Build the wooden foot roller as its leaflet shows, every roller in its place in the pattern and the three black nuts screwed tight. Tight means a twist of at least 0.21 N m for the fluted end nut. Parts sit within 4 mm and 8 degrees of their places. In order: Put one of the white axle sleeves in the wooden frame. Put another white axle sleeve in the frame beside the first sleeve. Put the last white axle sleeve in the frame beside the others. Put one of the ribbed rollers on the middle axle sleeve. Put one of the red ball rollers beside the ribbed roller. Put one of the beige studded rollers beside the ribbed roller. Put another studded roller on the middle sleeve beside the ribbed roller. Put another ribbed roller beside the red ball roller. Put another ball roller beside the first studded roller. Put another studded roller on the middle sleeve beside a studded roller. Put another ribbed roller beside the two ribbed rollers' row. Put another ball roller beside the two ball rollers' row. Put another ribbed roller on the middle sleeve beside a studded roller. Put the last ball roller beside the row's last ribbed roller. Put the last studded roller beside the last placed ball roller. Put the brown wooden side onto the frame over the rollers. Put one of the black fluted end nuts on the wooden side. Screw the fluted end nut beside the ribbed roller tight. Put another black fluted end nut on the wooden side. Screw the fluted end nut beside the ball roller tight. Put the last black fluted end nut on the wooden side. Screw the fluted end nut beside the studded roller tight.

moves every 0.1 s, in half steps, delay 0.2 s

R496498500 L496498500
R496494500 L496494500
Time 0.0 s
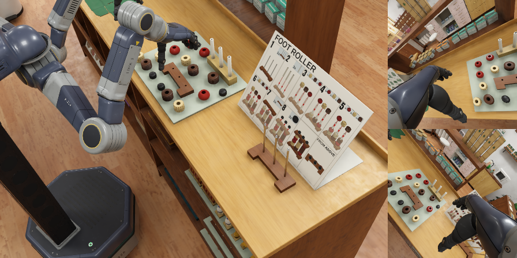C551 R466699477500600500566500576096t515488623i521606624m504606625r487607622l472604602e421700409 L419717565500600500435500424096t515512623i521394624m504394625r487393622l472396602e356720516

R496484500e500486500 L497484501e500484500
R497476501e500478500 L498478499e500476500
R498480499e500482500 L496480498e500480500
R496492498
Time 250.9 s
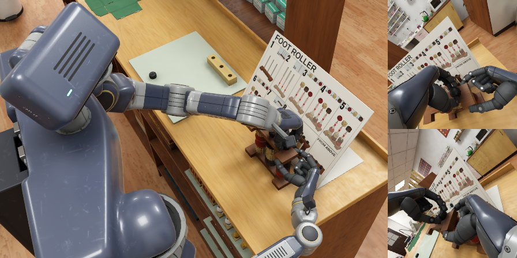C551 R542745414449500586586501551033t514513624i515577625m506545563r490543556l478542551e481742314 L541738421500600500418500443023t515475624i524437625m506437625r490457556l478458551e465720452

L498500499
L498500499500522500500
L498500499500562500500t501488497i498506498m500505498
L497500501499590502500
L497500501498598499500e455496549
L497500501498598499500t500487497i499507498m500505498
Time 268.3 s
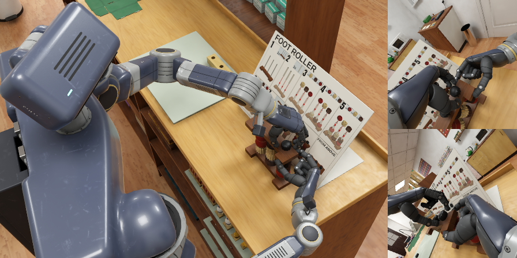C551 R542745414449500586586500551033t515513624i515578625m506545563r490543556l478542551e481742314 L540738421500600500403500475037t515479624i524428625m506427625r490460566l478461559e462707470

L498500499502392501500t500495500i500504500m500505500
L496500498502398501500m500505500
L494500499501434503500t500496500i500504500m500505500
L496500500503474504500t500501500i500504500m500505500
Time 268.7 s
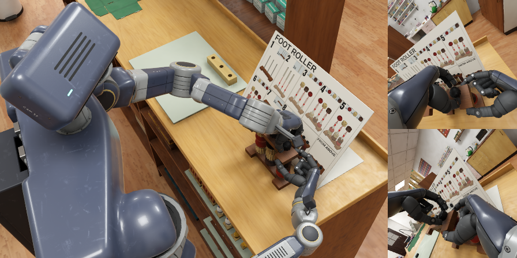C551 R542745414449500586586500551033t515513624i515578625m506545563r490543556l478542551e481742314 L541738421501600499442500419031t515476624i524430625m506431625r490460566l478461559e476708454

Li500504500
Lt501488497i499504499m500505498r500500499l501500499
L496500500500504500500t502478494i499507498m499508496r500500497l501500497e501494507
L498500499500540500500t502482496i499505498m499507497e481496535
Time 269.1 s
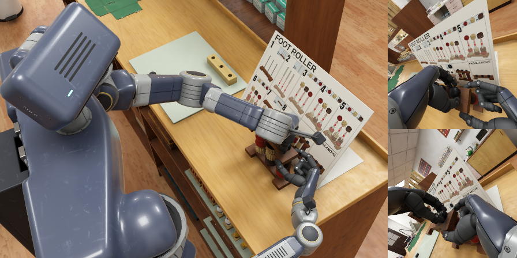C551 R542745414449500586586500551033t515513624i515578625m506545563r490543556l478542551e481742314 L541738421500600500460500408025t515475624i524435625m507435625r490460566l479461559e478708451

L499498502500580500500t501483496i499507498m499508497r500500497l501500497
L496498503498600499500t501481494i499508497m500509496r500500497l501500498e439500578
L496498503498604499500t501478493i499509497m500510496l500500498
L497498501500604500500t501477493i499510497r500500497l500500498
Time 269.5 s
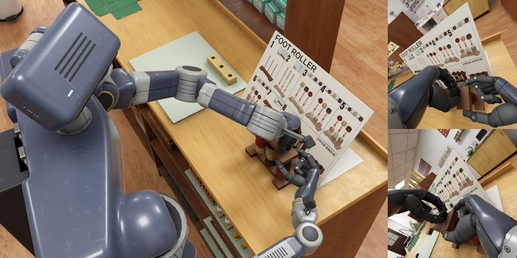C551 R542745414449500586586500551033t515513624i515578625m506545563r490543556l478542551e481742314 L541738421500600500428500431023t515473624i523435625m505435625r490460562l479461556e470707462

L497498501500604500500t501476492i498511497m500511496l500500498e439488558
L497498501498602499500t501477492r500499497l500499498
L499498502498598499500t500479493i499510497m500510496l500499498
L499498502498594499500t500481494i499510497
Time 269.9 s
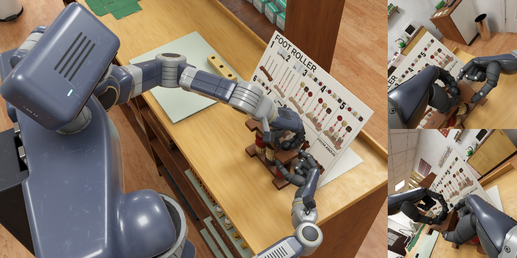C551 R542745414449500586586500551033t515513624i515578625m506545563r490543556l478542551e481742314 L540738421499600501401499510022t516472624i523434625m506435625r490460559l479461553e457705474

L500498500498592499500t499482494m500510496r499499498l500499499e505472512
L500498500498592499500i498509497m500509496
L500498500498594499500t499483495i499508498l500499499e539478487
L500498500498598499500r500498499
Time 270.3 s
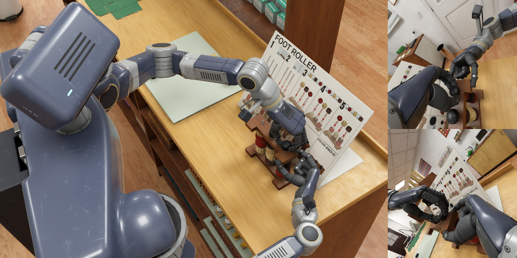C551 R542745414449500586586500551033t515513624i515578625m506545563r490543556l478542551e481742314 L541738421499600501424499565022t516472624i524435625m506435625r490458557l478459552e457700477

L500498500500600500500i499509498
L498498499499604502500
L498498499499606502500e586448435
L498498499498606499500
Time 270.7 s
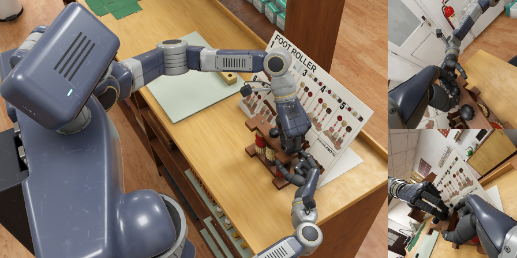C551 R542745414449500586586500551033t515513624i515578625m506545563r490543556l478542551e481742314 L541738421500600501487499599022t515472624i524434625m506435625r490457556l478459551e471695469

L498498499500604500500
L498498499500594500500t499489497i499505498m500506498
L498498499500562500500t500497500i500501500m500501500e544468431
L496498498500518500500t500501500i500499500m500499500
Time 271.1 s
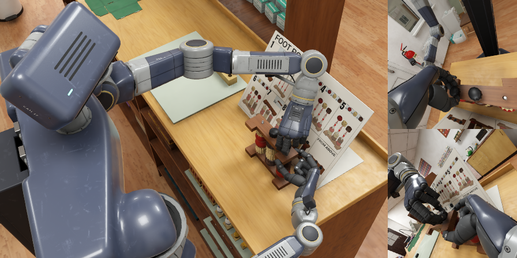C551 R542745414449500586586500551033t515513624i515578625m506545563r490543556l478542551e481742314 L541738421500600500566500575023t515472624i524434625m506435625r490457556l478459551e487685452

L496500500502458501500t500502500i500498500m500498500
L497500501500414500500t499503500i500497500m500497500e447534580
L496500503500396500500t500505500i500495500m500495500r500501501l500500501
L496498500500392500500r500502504l500501503e419542586
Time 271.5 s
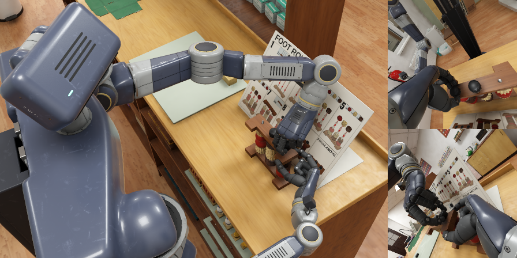C551 R542745414449500586586500551033t515513624i515578625m506545563r490543556l478542551e480742314 L541739421500600501557499582027t515475624i524432625m506433625r490457556l478459551e483687458

L496498498498392499500t500503500m500497500r500501503l501503504
L496498498498394499500r500502506l501502505e419530561
L498496499498398499500r500501504l500501503
L498498499499402497500r500500504l500500502
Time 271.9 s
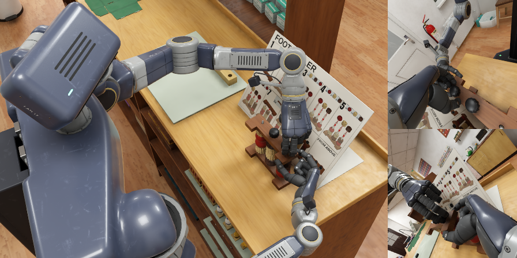C551 R542745414449500586586500551033t515513624i515578625m506545563r490543556l478542551e480742314 L541739421499600501481499598036t515479624i524428625m506428625r490458559l478461554e466695474

L496500498499408497500r500500502l500500502
L497498496498414499500r500500502l501500502e476510510
L499498497500414500500r500500502
L498498499500412500500r500500502l501500502
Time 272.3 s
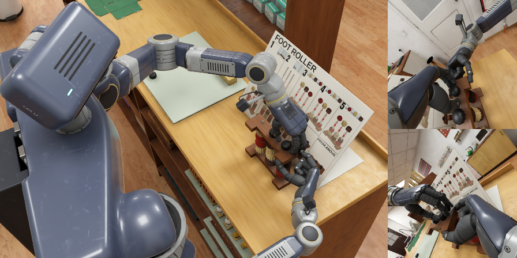C551 R542745414449500586586500551033t515513624i515578625m506545563r490543556l478542551e481742314 L541738421500600500417500555037t515479624i524428625m506428625r490459564l478461558e456697480

L498500499500410500500l500500501
L499500497500404500500
L499498497502396501500e563512448
L498498499502392501500
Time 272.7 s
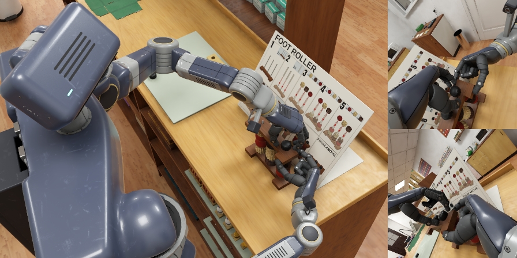C551 R542745414449500586586500551033t515513624i515578625m506545563r490543556l478542551e481742314 L541738421500600500400500500037t515479624i524428625m506428625r490459566l479461559e460701475

L498500499502392501500t500495500i500504500m500504500e573506424
L497502501502392501500
L497500501502402501500i500504500m500505500
L494500499503442504500t500501500i500504500m500505500e537498449
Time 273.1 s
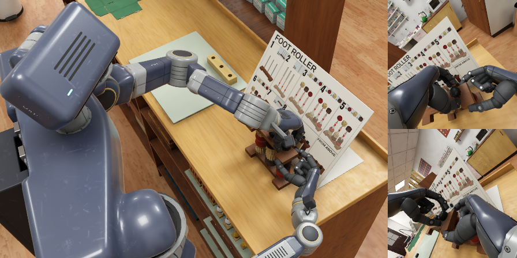C551 R542745414449500586586500551033t515513624i515578625m506545563r490543556l478542551e481742314 L541738421501600499430500429032t515477624i524430625m506430625r490459566l479461559e475703460

L496500500503480504500i500504500
Lt501491498i499503499m500503499r500500499
Lt502477493i498508497m500508496r500500497l501499498
L496498498500510500500t502480495i499507498
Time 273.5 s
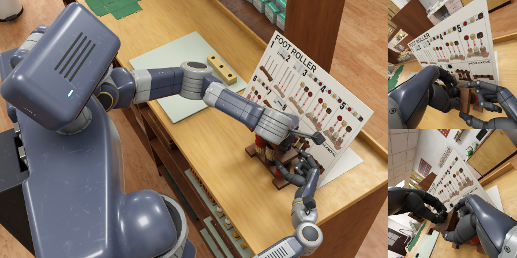C551 R542745414449500586586500551033t515513624i515578625m506545563r490543556l478542551e481742314 L541738421500600500460500408026t515476624i524435625m506435625r490459566l479461559e479702454

L497498501500548500500r500500497l501499497
L499498502500586500500t502480494i499509497m500509496r500500497e453494570
L497498501498600499500t501478493i498510497m500510496l500500498
L497498501498604499500t501476492i498511497m500510496r500500497l500500498e431490576
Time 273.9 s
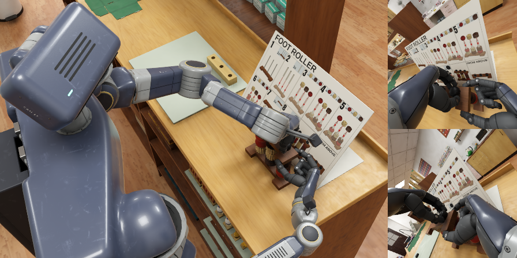C551 R542745414449500586586500551033t515513624i515578625m506545563r490543556l478542551e481742314 L541738421499600500439500421023t516473624i524435625m506435624r490459563l479460557e474702461

L497498501500606500500t501474491m500511496l500500498
L497498501500604500500t501473490i499512496m500512495r500499497l500499498
L498498499498596499500t501475491m499511495l500499498e453478545
L500498500498590499500t500478493i499511497m499510496r500499498l500499498e471464537
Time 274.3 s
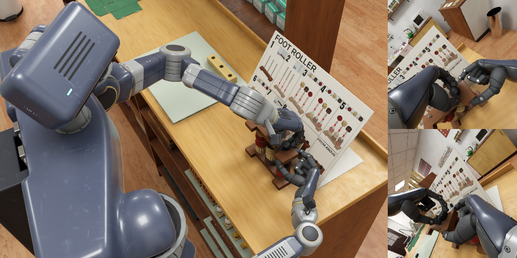C551 R542745414449500586586500551033t515513624i515578625m506545563r490543556l478542551e481742314 L540738421499600501400499496022t516472624i523435625m506435624r490459559l479460554e460700475

L500498500498586499500t500480493i498509497r499499498l500499498
L500498500498584499500t500481494m500508497
L500498500498586499500t500482494i499508497
L500498500497588501500t500483495r500499499
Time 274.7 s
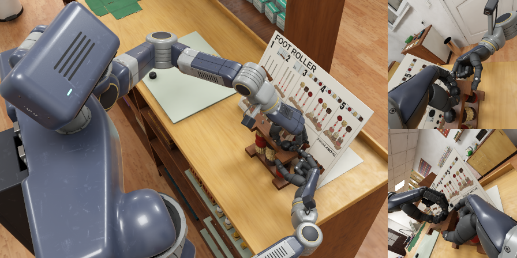C551 R542745414449500586586500551033t515513624i515578625m506545563r490543556l478542551e481742314 L540739421500600501418499557022t516472624i523435625m505435624r490458556l478458551e456695480

L500498500499590502500t500482495
L498498499500596500500t500481494i498510498e565484460
L498498499498602499500
L498498499497606501500e586464433
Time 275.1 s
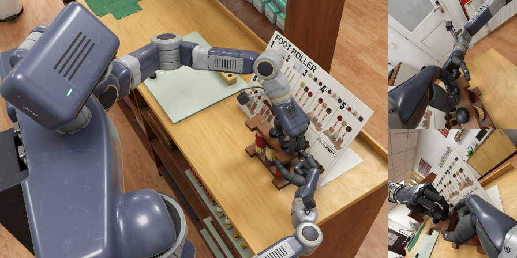C551 R542745414449500586586500551033t515513624i515578625m506545563r490543556l478542551e481742314 L541739421500600501472499596022t516472624i524434624m505435624r490457556l478458551e466694474

L498498499499606502500e589448421
L498498499500604500500
L498498499500600500500t499485495i499508497m501507497
L496498498500572500500t500494499i500503499m500503499
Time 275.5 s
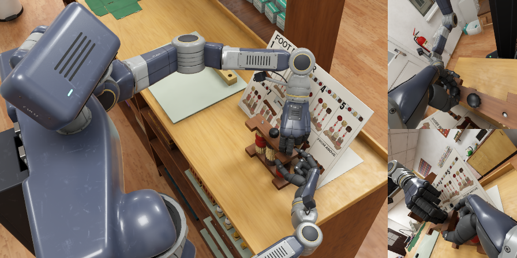C551 R542745414449500586586500551033t515513624i515578625m506545563r490543556l478542551e481742314 L541739421500600500548500588022t516472624i523434625m505435625r490457556l478458551e483685459

L496498498502534501500t500501500i500499500m500499500
L497498501502476501500t500502500i500498500m499498500
L497500501502424501500t500503500i500497500m500497500e453520574
L495500502500398500500t500504500i500496500m500496500
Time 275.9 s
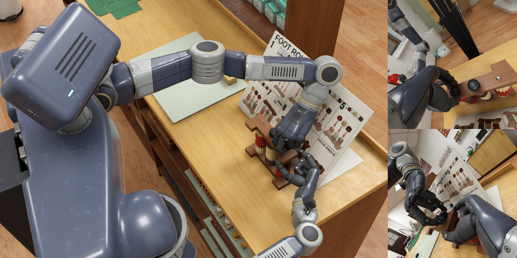C551 R542745414449500586586500551033t515513624i515578625m506545563r490543556l478542551e480742314 L541738421500600500568500574026t516474624i524432625m505433625r490457556l478458551e488683451

L496498500500392500500t500504500i500496500m500496500r500501502l500500502
L498496499499392497500t499503500m501497500r500502506l500501504e415534581
L498498499499394497500r500501504l501502506
L496498498498398499500l500501504e426514556
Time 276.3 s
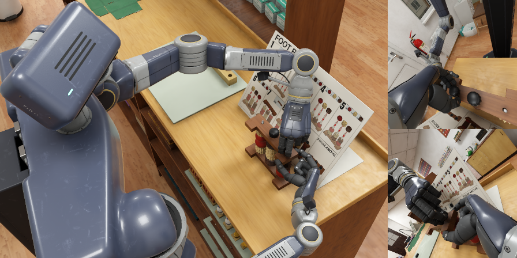C551 R542745414449500586586500551033t515513624i515578625m506545563r490543556l478542551e480742314 L541739421500600501497499600035t516478624i524428625m505428625r490458558l478459553e471690471

L497498496498404499500t500501500r500502504
L497498496498410499500l500500502
L497498496498414499500e473498517
L498498499500418500500r500500502
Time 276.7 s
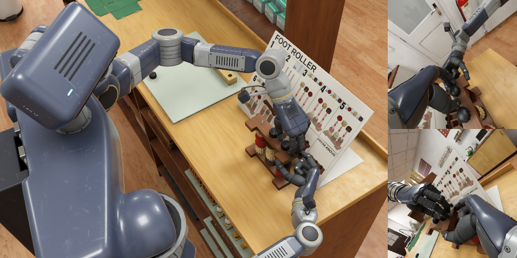C551 R542745414449500586586500551033t515513624i515578625m506545563r490543556l478542551e481742314 L541739421499600501431499572036t515479624i524427625m506428625r490461564l478460557e458691481

L496500498500418500500
L498500499501418498500r500499501l501501501
L499500497500414500500r500499501
L501498498500404500500
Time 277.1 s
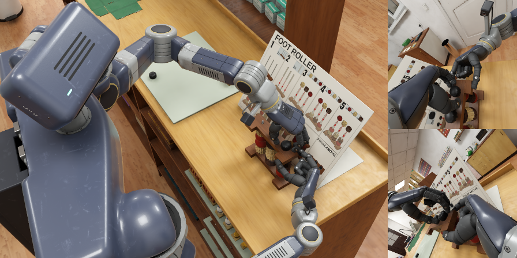C551 R542745414449500586586500551033t515513624i515578625m506545563r490543556l478542551e481742314 L540739421499600500404499527036t515479624i524427625m506428625r490461565l478460558e458692481

L500498500502396501500e567514443
L498500499502392501500
L498500499502392501500t500496500i500504500m500504500e575510420
L496500498502392501500
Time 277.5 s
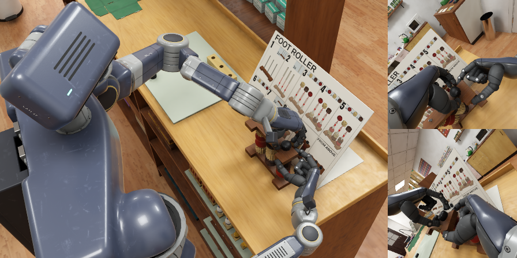C551 R542745414449500586586500551033t515513624i515578625m506545563r490543556l478542551e481742314 L541738421500600499410500456036t515479624i524427625m506428625r490460566l479461559e470695470

L496500500502412501500i500504500m500504500
L494502499503454504500t500497500i500504500m500504500
Lt500502500i500504500m500504500
Lt500501500i500501500m500500501
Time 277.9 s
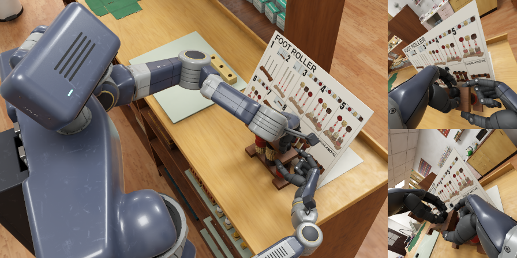C551 R542745414449500586586500551033t515513624i515578625m506545563r490543556l478542551e481742314 L541738421501600500458500409029t515476624i524432625m506432625r490460566l479461559e480698456

L497500501500500500500t501489498i499503499m500504499r500500499l500500499
Lt502476493i499509497m500509496r500500497l500500497
Lt503466487i498515495m499515493
L497498501500520500500r500500497l501499497e492490519
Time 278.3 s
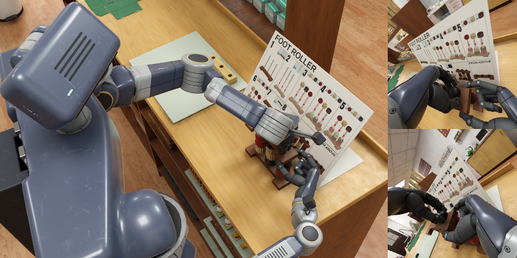C551 R542745414449500586586500551033t515513624i515578625m506545563r490543556l478542551e481742314 L541739421500600500460500408023t515473624i523435625m506435625r490460565l479461558e481698456

L499498502500560500500i498516495m499516493r500500497l501499498
L499498502500592500500t503470489i498515495m500515494l501499498e448488574
L497498501500604500500t503473490i498513496m500513495r500500497l500500498
L497498501498606499500t502476492i498511497m500511496l500500498e428486577
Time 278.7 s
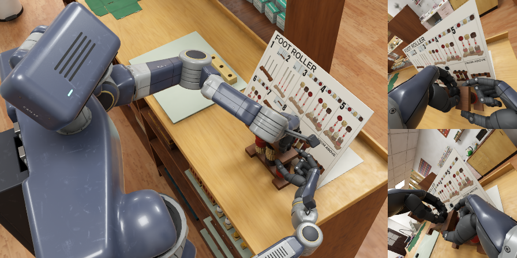C551 R542745414449500586586500551033t515513624i515578625m506545563r490543556l478542551e481742314 L541739421499600500435500424021t515472624i524436625m505436624r490460561l479460555e475696465

L497498501498606499500t501480494i499508498m500508497r500499497l500500498
L497498501498600499500t500483495i499507498m500507497l500499498e436482554
L498498499498592499500t500485496m500506498r500499498e457466541
L498498499500586500500t499487497i499507498r500499498l500499499
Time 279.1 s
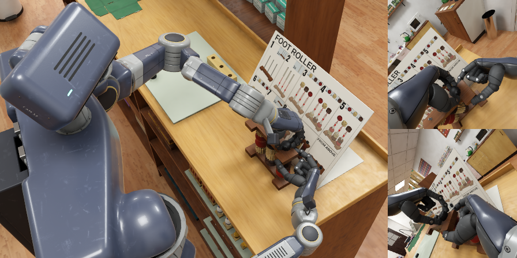C551 R542745414449500586586500551033t515513624i515578625m506545563r490543556l478542551e481742314 L540739421499600500400499492022t516472624i523435625m506435625r490459558l479460553e460692479

L498498499498582499500t499486496l500499499
L499498502498580499500t499485496i499508498m500507497r499499499
L499498502498580499500t500484495m500508497r499498499
L500498500498582499500t500483495i499509498
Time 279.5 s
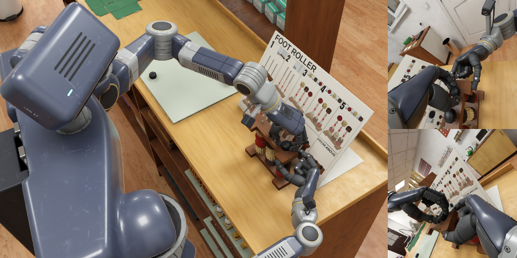C551 R542745414449500586586500551033t515513624i515578625m506545563r490543556l478542551e481742314 L540739421499600501415499552023t516473624i523435625m506435625r490458556l478458551e457689482

L500498500498586499500m500509497e541506470
L498498499500592500500t499482495i499510497
L498498499500600500500t499483495
L498498499499604502500t499484495i499509497
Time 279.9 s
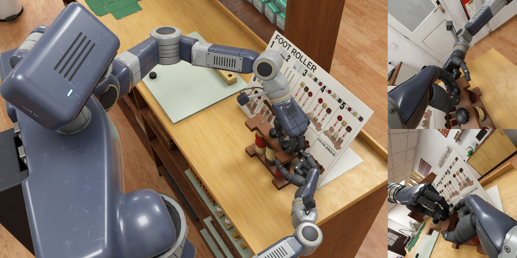C551 R542745414449500586586500551033t515513624i515578625m506545563r490543556l478542551e481742314 L541739421500600501470499595022t516472624i524435625m506435625r490457556l478458551e465690476

L498500499499606502500e588460418
L498498499500606500500
L498498499500602500500t499487496i499507498m500507497
L498498499502576501500t500495499i499503499m500503499
